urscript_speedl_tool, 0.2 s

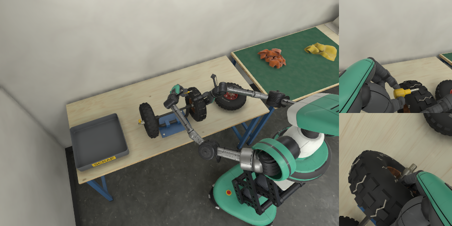R 166 1220 899, -88 46 -14, 35 80 49, 96, tips 15 -8 124, 21 102 125, 4 102 125, -12 103 122, -28 101 104. L 75 1103 876, 60 73 33, 34 14 -93, 5, tips 15 -32 124, 16 -59 126, 6 -45 63, -10 -43 55, -22 -42 50. Base. Camera 1462, -2 84 55, 100 2 0

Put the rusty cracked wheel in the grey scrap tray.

speedl(in_tool([-0.002, -0.004, 0.004, 0.00, 0.00, 0.00]), a=5) # right
rq_move(1) # right
set_thumb([0.000, 0.000, 0.000]) # right
set_index([0.000, 0.000, 0.000]) # right
set_middle([0.000, 0.000, 0.000]) # right
set_ring([0.000, 0.000, 0.000]) # right
set_little([0.000, 0.000, 0.000]) # right
speedl(in_tool([0.000, 0.000, 0.000, 0.00, 0.00, 0.00]), a=5) # left
rq_move(255) # left
set_thumb([0.000, 0.000, 0.000]) # left
set_index([0.000, 0.000, 0.000]) # left
set_middle([0.000, 0.000, 0.000]) # left
set_ring([0.000, 0.000, 0.000]) # left
set_little([0.000, 0.000, 0.000]) # left
set_base([0.000, 0.000, 0.00])
